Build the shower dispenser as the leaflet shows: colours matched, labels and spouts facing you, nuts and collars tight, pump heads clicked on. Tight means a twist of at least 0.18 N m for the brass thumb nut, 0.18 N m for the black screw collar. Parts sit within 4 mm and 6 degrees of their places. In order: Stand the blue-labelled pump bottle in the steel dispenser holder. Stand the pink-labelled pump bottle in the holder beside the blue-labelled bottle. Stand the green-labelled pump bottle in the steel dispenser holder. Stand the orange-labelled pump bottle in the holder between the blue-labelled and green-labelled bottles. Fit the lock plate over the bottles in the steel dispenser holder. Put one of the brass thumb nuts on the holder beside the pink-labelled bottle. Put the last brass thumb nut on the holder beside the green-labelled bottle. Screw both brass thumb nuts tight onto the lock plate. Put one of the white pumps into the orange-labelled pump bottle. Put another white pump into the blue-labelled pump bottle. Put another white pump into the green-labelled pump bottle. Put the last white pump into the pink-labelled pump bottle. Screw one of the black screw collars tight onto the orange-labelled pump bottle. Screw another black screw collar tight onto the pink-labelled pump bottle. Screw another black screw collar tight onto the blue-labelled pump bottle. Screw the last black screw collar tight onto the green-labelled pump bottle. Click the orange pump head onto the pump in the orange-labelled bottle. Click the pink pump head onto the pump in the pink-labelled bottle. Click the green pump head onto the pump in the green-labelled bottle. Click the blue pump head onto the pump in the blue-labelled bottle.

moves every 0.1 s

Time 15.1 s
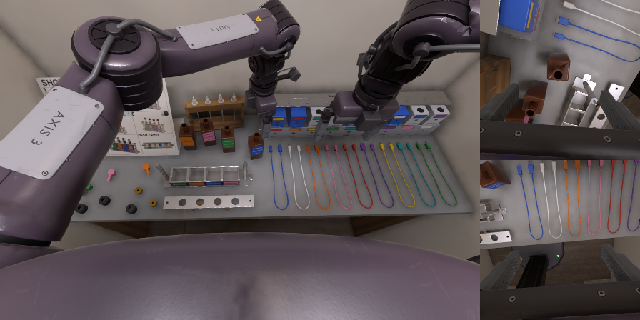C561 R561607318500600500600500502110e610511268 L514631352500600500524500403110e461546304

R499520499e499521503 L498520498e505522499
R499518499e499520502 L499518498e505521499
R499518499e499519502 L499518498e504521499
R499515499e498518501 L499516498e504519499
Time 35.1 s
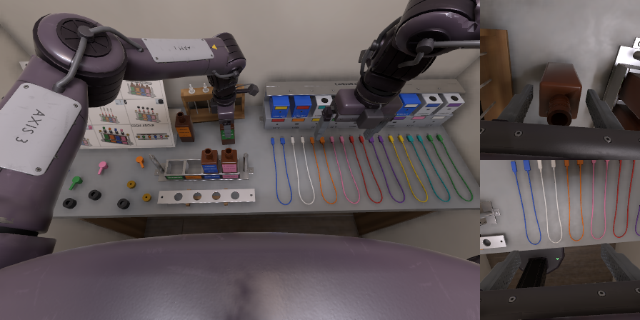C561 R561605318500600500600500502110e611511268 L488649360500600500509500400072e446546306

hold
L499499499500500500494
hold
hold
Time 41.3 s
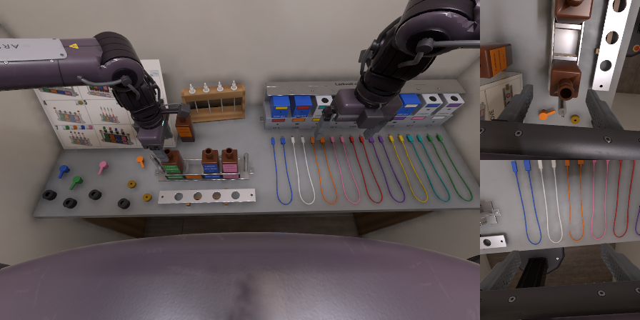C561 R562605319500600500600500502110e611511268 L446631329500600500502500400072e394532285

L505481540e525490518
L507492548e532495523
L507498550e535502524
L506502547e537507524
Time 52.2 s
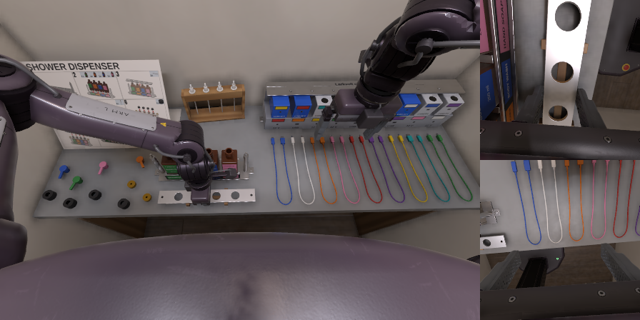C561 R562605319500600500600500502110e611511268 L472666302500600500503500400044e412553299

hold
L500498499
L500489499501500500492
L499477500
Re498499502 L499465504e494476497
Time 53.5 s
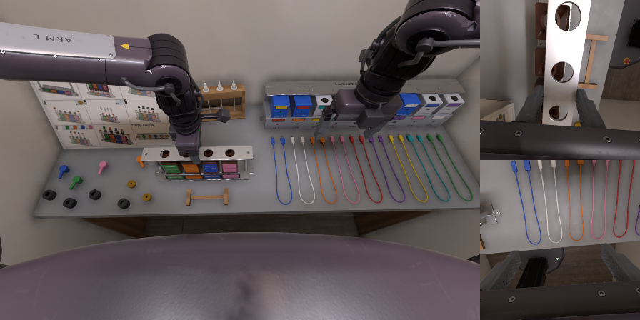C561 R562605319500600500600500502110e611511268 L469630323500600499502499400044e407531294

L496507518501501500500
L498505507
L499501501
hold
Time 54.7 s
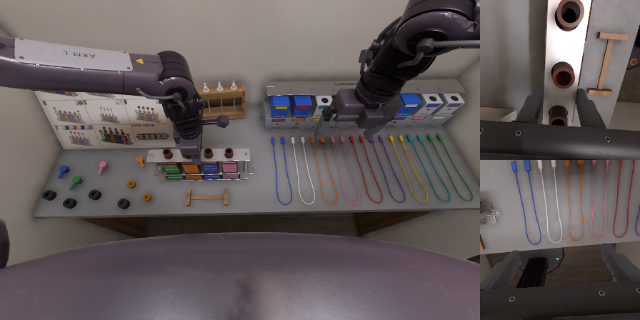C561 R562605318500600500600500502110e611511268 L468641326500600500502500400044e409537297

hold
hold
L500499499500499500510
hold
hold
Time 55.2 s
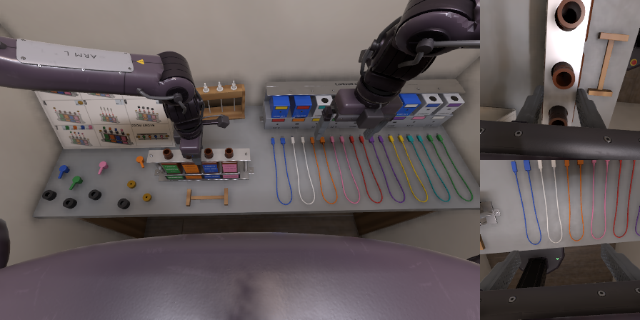C561 R562605318500600500600500502110e611511268 L468641326500600500503500400044e409537297

hold
hold
hold
L499494498
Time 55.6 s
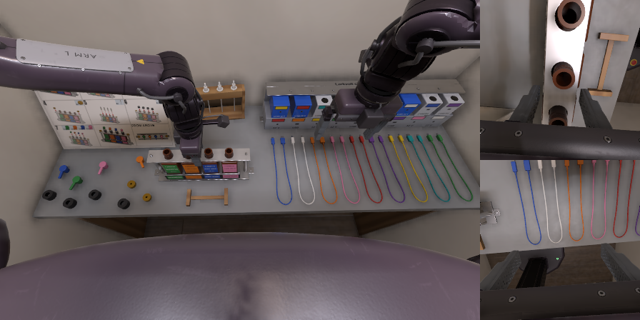C561 R562605318500600500600500502110e611511268 L468641326500600500503500400054e409537297

L498483498
L489475497500501500500
L473474493
L460481488500501500500e467488475
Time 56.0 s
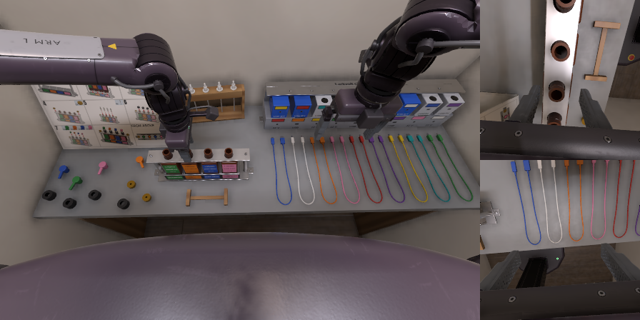C561 R562605318500600500600500502110e610511267 L460631324500600500502500400054e402532292

L453491484500502500500e464495471
L452498480500502500500e464502468
L453501477e465503464
L456506474500501500500
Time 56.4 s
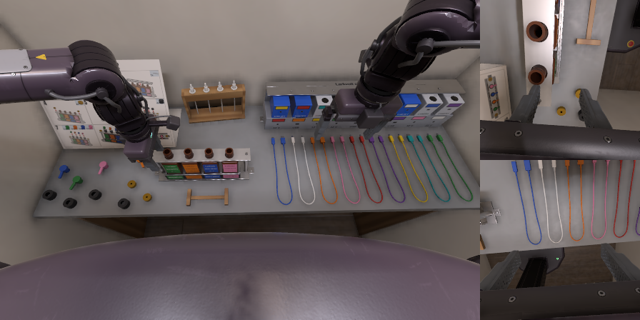C561 R562605319500600500600500502110e611511268 L439630315500600501500501400054e386532277

L462515472500502500500
L469526473
L476536477500501500500e485529478
L482542482e491530487
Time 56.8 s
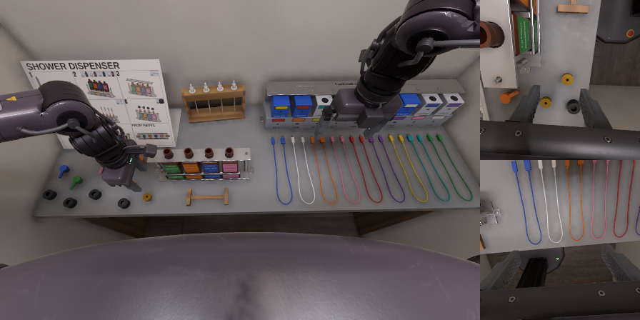C561 R562605319500600500600500502110e611511268 L426644305501600500498500400054e376541263

Re498500503 L487545486500501501500e496526494
L492539491
L497529494500501500500
L500516497
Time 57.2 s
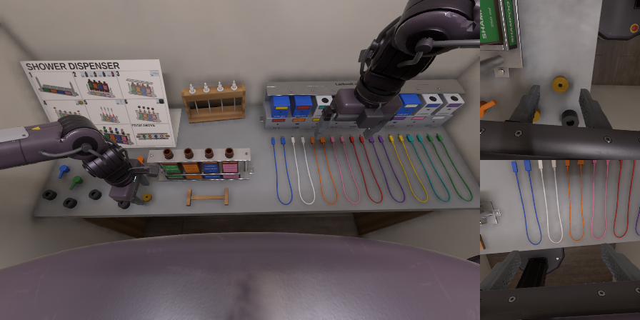C561 R562605319500600500600500502110e611511268 L423660301500600500496500400054e375549261

L500506498
hold
hold
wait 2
L501499500
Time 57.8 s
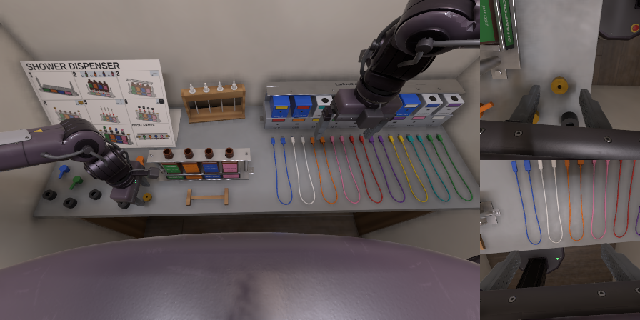C561 R562605319500600500600500502110e611511268 L423660301500600500496500400054e375550262

hold
L501499500
hold
hold
hold
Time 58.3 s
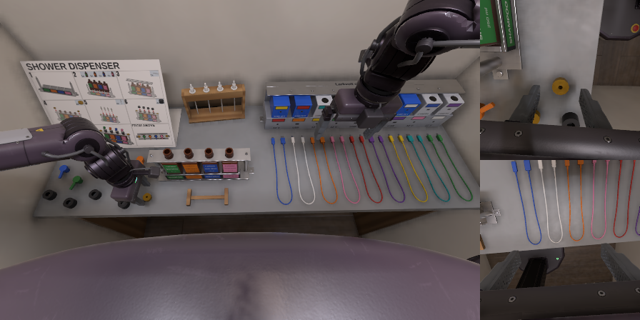C561 R562605319500600500600500502110e611511268 L423660301500600500496500400054e375550262

L500503499500504500493
L500508499500508500500
L499511499500508500500e502510502
L500513498500507500500
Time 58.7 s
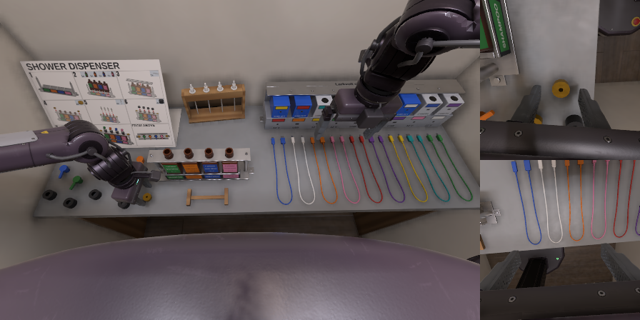C561 R562605319500600500600500502110e611511268 L423664302500600500487500401046e375552263

L500512498500505500500
L500508500501502500500
L500504499
hold
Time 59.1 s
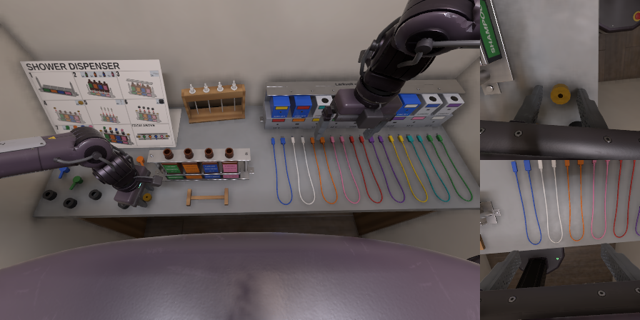C561 R562605319500600500600500502110e611511268 L423668301500600500483500401047e376554263

hold
L500499499500500500492
hold
hold
hold
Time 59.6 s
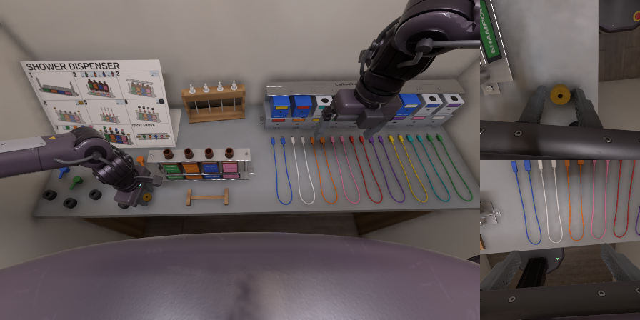C561 R562605319500600500600500502110e611511268 L423668301500600500483500401039e376554263

L501500499500500500492
hold
L500499499500500500492
hold
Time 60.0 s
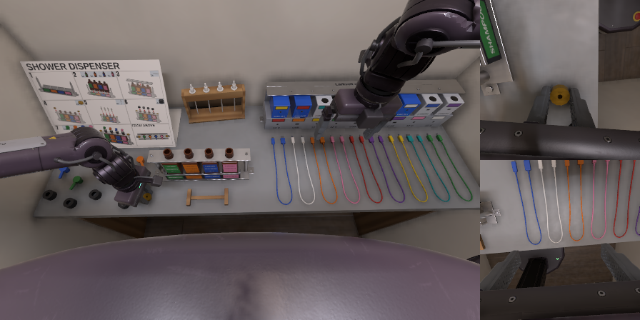C561 R562605319500600500600500502110e611511268 L423668301500600500483500401026e376554264

L500499499500500500492
hold
L501497499
L502487500
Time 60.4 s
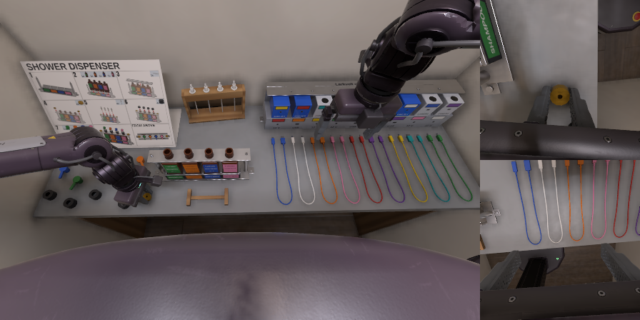C561 R562605319500600500600500502110e611511268 L423667301500600500483500401025e376554263

L504475502
L511464506500499500500
L519457511500498500500
L526456516500498500500e511485522
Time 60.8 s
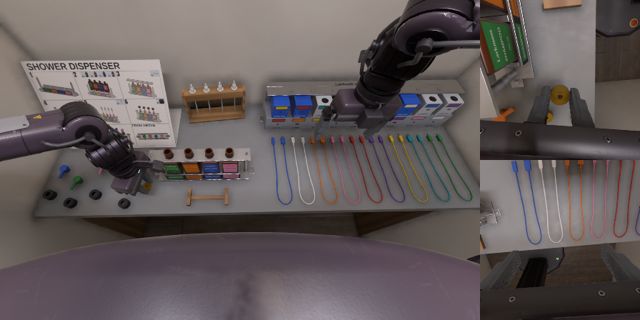C561 R562605319500600500600500502110e611511268 L429650306500600500485501401025e376550264

L529457518500498501500
L531458518500498501500
L532462517500498500500e523476530
L539473517500498499500e530469534
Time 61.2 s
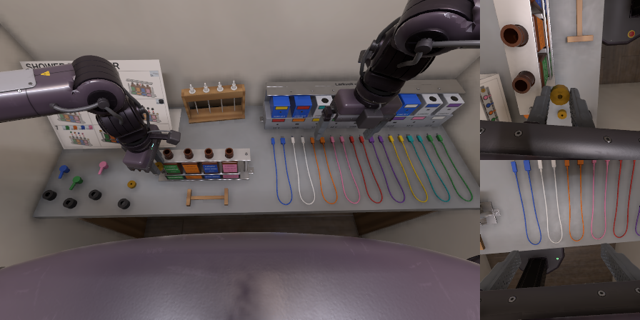C561 R562605319500600500600500502110e611511268 L444633314500600501488501401025e383541275

L545484518500498500500e539477539
L549492518
L551496517500498499500
L552497514500498499500e547491530
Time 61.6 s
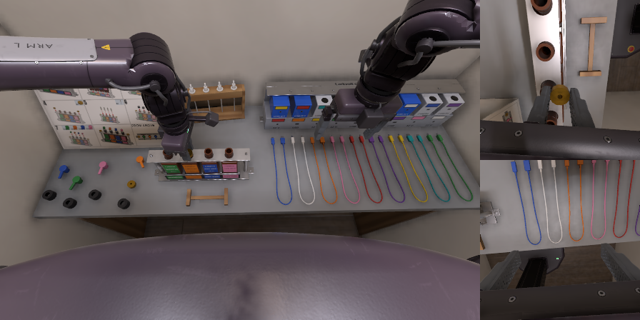C561 R562605319500600500600500502110e611511268 L466630322500600500491500400025e400535291

L552496512500498500500e549488526
L552495509e549496522
L552496506501499499500e548503518
L551496504501498499500e546503514
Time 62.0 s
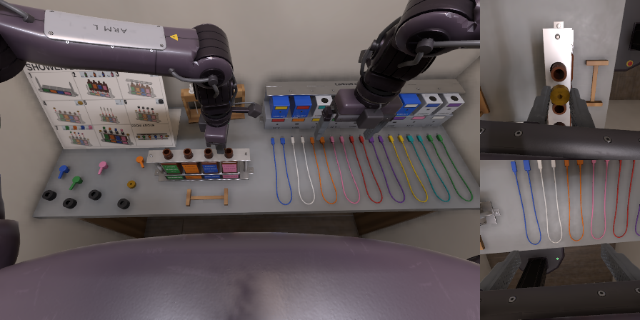C561 R562605318500600500600500502110e611511268 L489628326500600500493500400025e422532301

L548497503e545502510
L538497501500499500500
L525497500500499500500e527500503
L512498499e514496500
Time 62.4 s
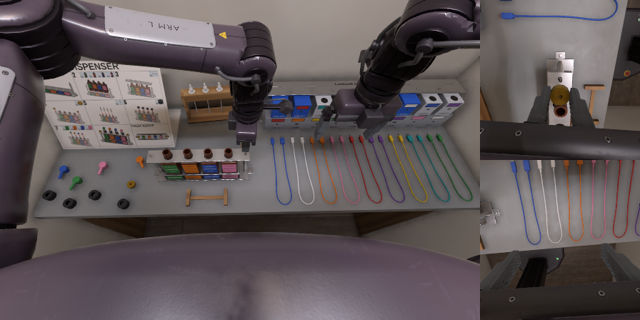C561 R561606318500600500600500502110e610511268 L504627327499600500495500400025e438533304

hold
hold
hold
hold
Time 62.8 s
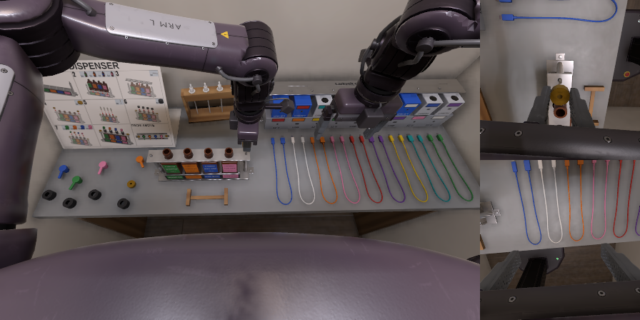C561 R561605318500600500600500502110e611511268 L505627327500600500495500400025e439531304

hold
L499500499
L498500499
hold
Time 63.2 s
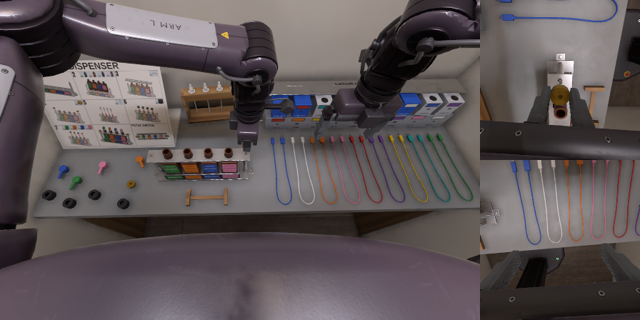C561 R561605318500600500600500502110e610511268 L504627327500600500495500400025e439531304

hold
hold
hold
L499507498
L499516498
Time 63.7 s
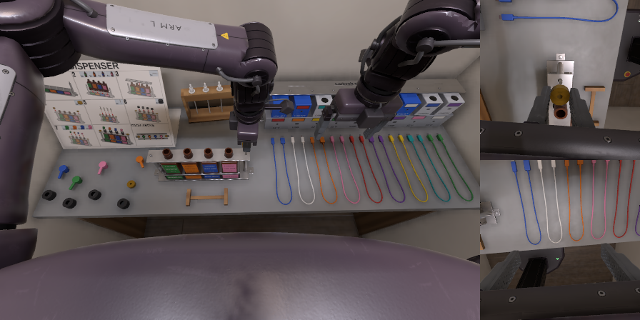C561 R561605318500600500600500502110e610511268 L504629327500600500495500400025e439532304

L499519499
L498518499
L499513499
L499509498500499499500
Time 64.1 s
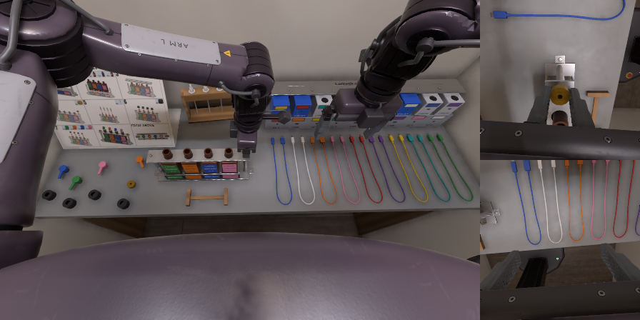C561 R561605318500600500600500502110e610511268 L504636327500600500495500400025e440537305

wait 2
L499500499
hold
L499500499500500500521
hold
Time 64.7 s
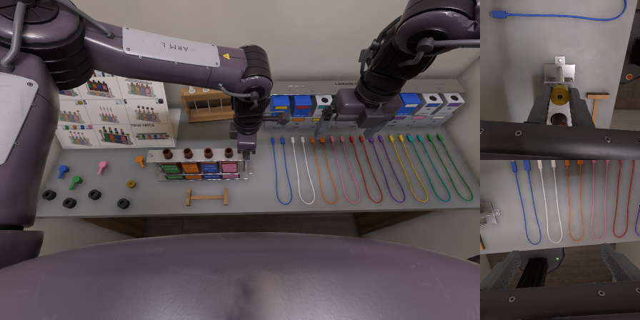C561 R561605319500600500600500502110e610511268 L504638327500600500496500400025e440538305

hold
hold
hold
hold
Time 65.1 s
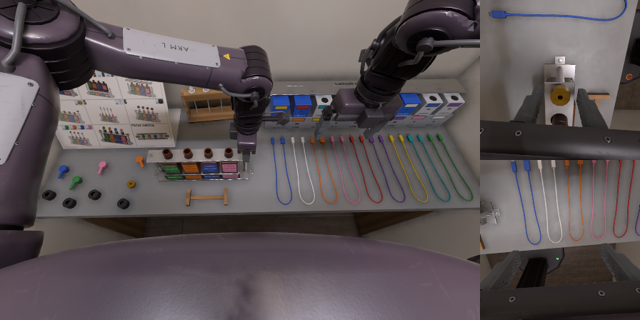C561 R561605318500600500600500502110e610511268 L504638327500600500496500400046e440538305

L498497499
L496489498501499500500
L491481497500496500500
L474483496500489500500
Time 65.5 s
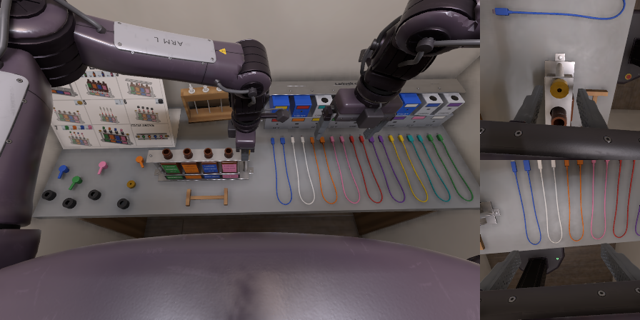C561 R561605318500600500600500502110e610511268 L502633326500600500498500400046e437535305

L457490494500482500500e460496494
L449497492500479500500e453497490
L448500491500479500500
L448500491500479500500
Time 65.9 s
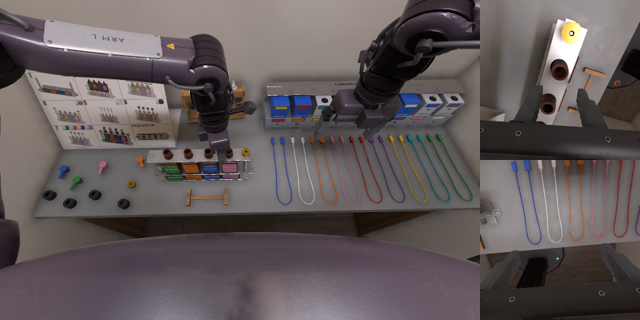C561 R561605318500600500600500502110e611511268 L482632324500600500528500404046e418535300

L449499492500479500500
L449500492500479500500e459502477
L449500491500479500500e462501474
L449501491499479500500
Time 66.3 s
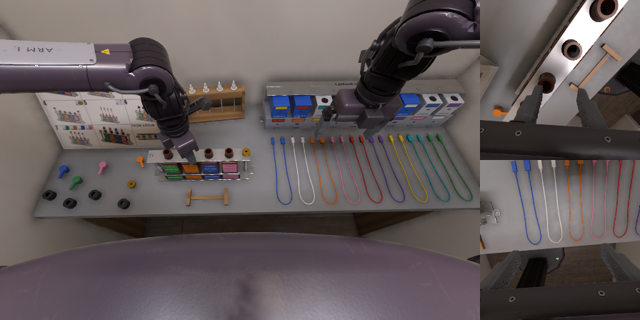C561 R562605318500600500600500502110e611511268 L459632320501600501558500419046e398535289

L449502492499479500500
L449504492500479501500
L450508492500479501500
L453516492500479500500e477509470
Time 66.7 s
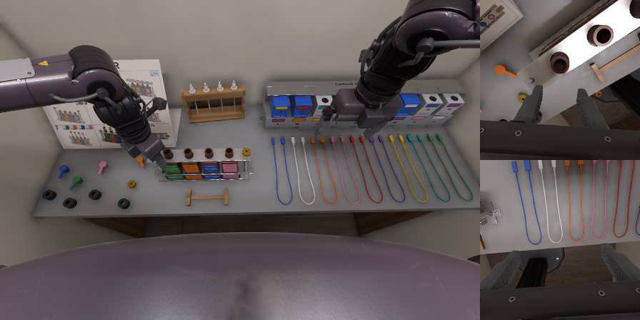C561 R562605319500600500600500502110e611511268 L437634317500600500581500442046e383539274

L456524493500480500500
L460530494500480501500
L464534494500479501500
L468536494500479500500
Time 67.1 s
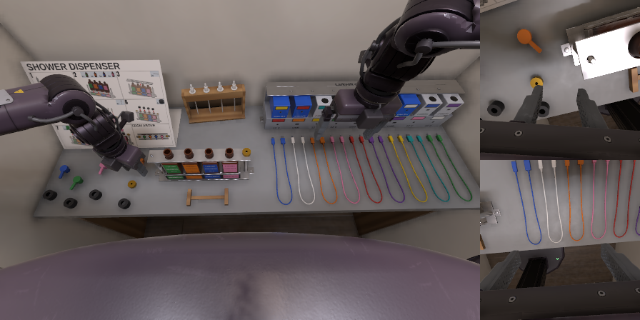C561 R562606319500600500600500502110e611511268 L419647315500600500596500471046e376545264

L470535495500481500500
L477527496501485500500
L485518497501490500500
L493508498500495501500
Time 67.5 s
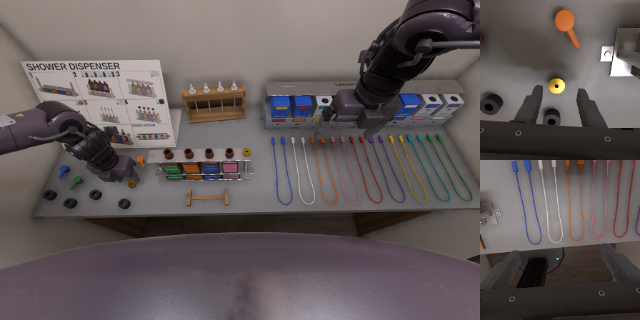C561 R562606319500600500600500502110e611511268 L408660313500600500600500494046e375550260

hold
L501498500501500500500
hold
L501499499
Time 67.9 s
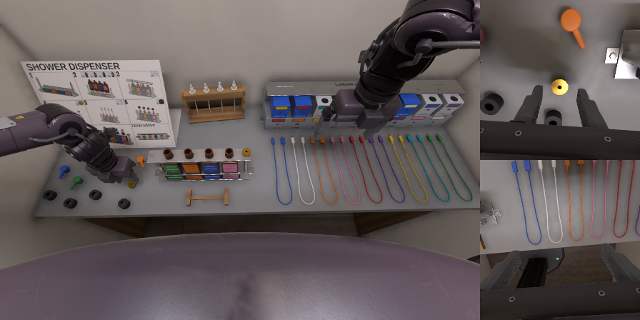C561 R562606319500600500600500502110e611511268 L407661313500600500600500495046e374550260

hold
hold
L501499499
L502499499
hold
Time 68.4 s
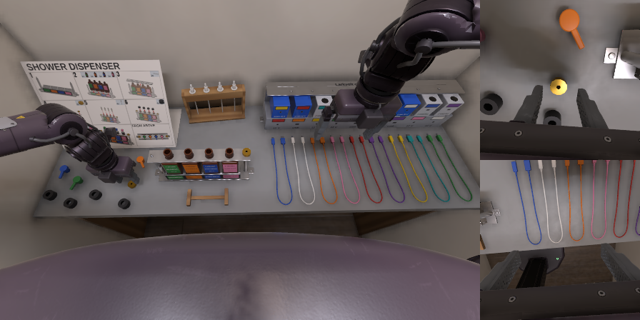C561 R562606319500600500600500502110e611511268 L408661313500600501600500495046e375550260

hold
hold
L500504499500496500500
L499508498500493500500
L499511498500493500500
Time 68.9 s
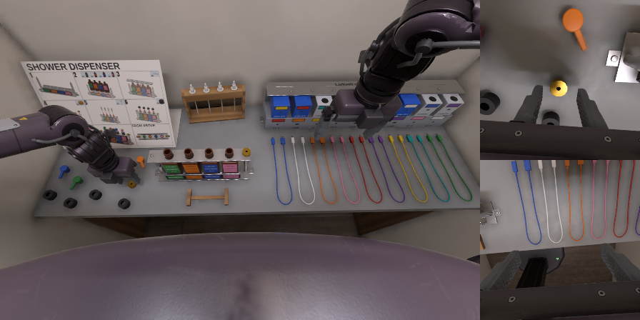C561 R562606319500600500600500502110e611511268 L408663313500600500600500501046e375551261

L500512498500493500500
L501511499
L501508499
L501504499
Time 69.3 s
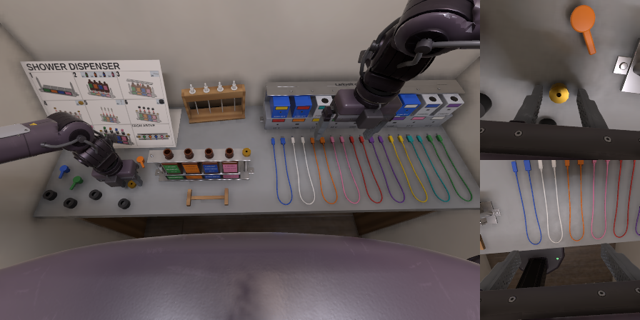C561 R562606319500600500600500502110e611511268 L408668313500600500600500507046e376553263

hold
L500499499
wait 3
L500499499500500500492
hold
hold
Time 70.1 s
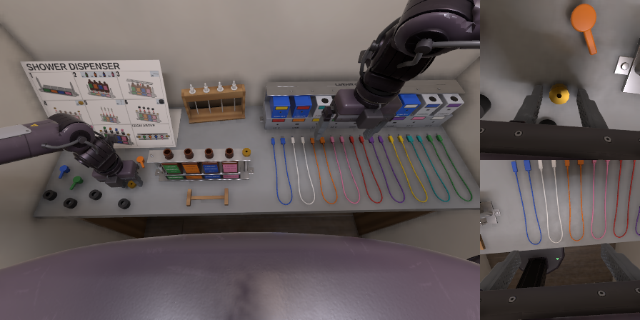C561 R562606319500600500600500502110e611511268 L408668313500600500600500507044e376553263

hold
L501499499500500500492
hold
L500499499500500500492
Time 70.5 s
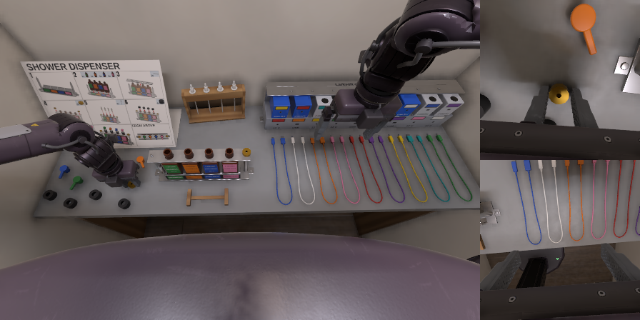C561 R562606319500600500600500502110e611511268 L408668313500600500600500507026e376553263

hold
L500500499500500500492
hold
L501494499
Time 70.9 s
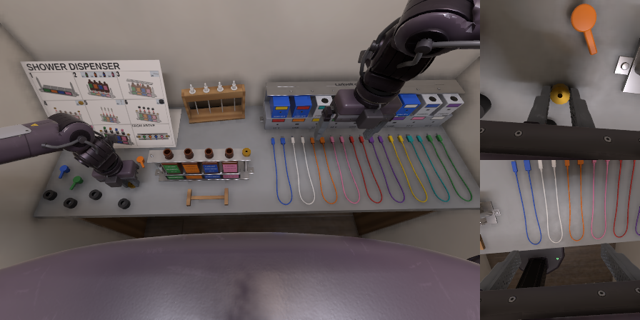C561 R562606319500600500600500502110e611511268 L407668313500600500600500507025e376553263

L502484500500499500500
L505473502500498500500
L511463504500497500500
L516457507500496500500
